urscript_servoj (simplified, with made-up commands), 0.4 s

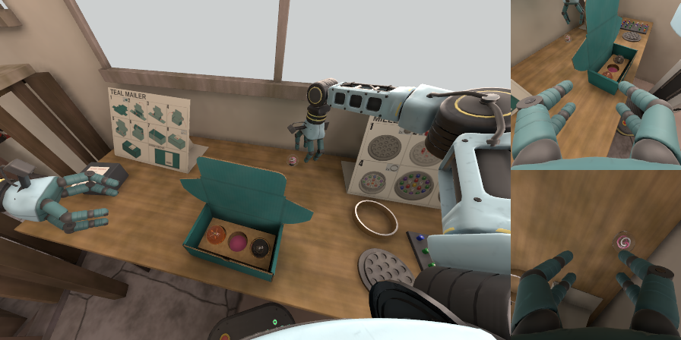R joints 112 46 -123 73 109 -79 20, 561 -338 928, 0 0 -100, 100 0 0, 61, tips 19 -39 131, 19 39 131, -19 39 131, -19 -39 131. L joints 88 85 -88 103 149 -74 9, 425 247 1023, 0 -87 -50, -100 0 0, 62, tips 18 39 130, 19 -39 131, -19 -39 131, -19 39 131. Torso joints 650. Base. Camera 133 -22 1350, 66 -18 -73, -26 -97 0
right: servoj([1.9516, 0.8076, -2.1467, 1.2763, 1.9107, -1.3761, 0.3571])
right: rq_move(115)
right: set_thumb([0.019, -0.039, 0.131])
right: set_index([0.019, 0.039, 0.131])
right: set_middle([-0.019, 0.039, 0.131])
right: set_ring([-0.019, -0.039, 0.131])
left: servoj([1.5333, 1.4833, -1.5430, 1.7994, 2.5921, -1.2901, 0.1518])
left: rq_move(114)
left: set_thumb([0.018, 0.039, 0.130])
left: set_index([0.019, -0.039, 0.131])
left: set_middle([-0.019, -0.039, 0.131])
left: set_ring([-0.019, 0.039, 0.131])
set_torso([0.650])
set_base([0.000, 0.000, 0.0000])

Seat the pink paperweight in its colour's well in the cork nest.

right: servoj([1.9562, 0.8118, -2.1474, 1.2861, 1.9080, -1.3751, 0.3628])
right: rq_move(114)
left: servoj([1.5334, 1.4876, -1.5428, 1.8018, 2.5932, -1.2917, 0.1499])
left: set_index([0.019, -0.040, 0.131])
left: set_ring([-0.019, 0.040, 0.131])
set_base([0.018, -0.018, 0.0733])
